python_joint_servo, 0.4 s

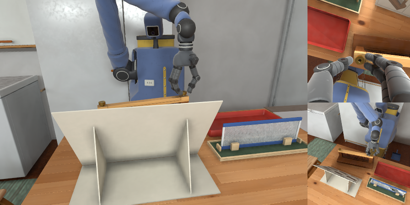R joints 152 6 -121 112 -44 49 -91, 565 125 1044, -1 0 -100, 36 -93 0, 31, tips 0 -28 176, 15 27 178, -15 26 178. Torso joints 451. Base. Camera 1411 -6 1283, -94 -1 -33, -1 100 -2
arm.servo_j([2.646, 0.103, -2.106, 1.949, -0.762, 0.858, -1.595])
arm.gripper.move(0.031)
arm.move_thumb(0.000, -0.028, 0.176)
arm.move_index(0.015, 0.027, 0.178)
arm.move_middle(-0.015, 0.026, 0.178)
torso.move(0.451)
base.move(0.000, 0.000, 0.000)

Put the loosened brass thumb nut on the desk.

arm.servo_j([2.577, 0.135, -2.020, 1.944, -0.893, 0.821, -0.838])
arm.move_index(0.015, 0.026, 0.178)
torso.move(0.452)
